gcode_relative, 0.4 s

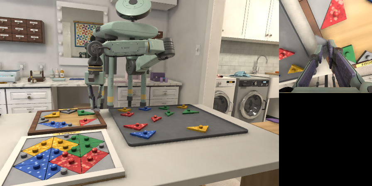R 550 -368 74, 0 1 -100, -47 -88 -1, 12. Base. Camera 1373 -589 293, -86 47 -19, 47 88 4

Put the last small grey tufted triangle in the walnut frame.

G91 G1 X-1.9 Y-11.3 Z-9.7 A0.0 B0.4 C4.3 S0.0
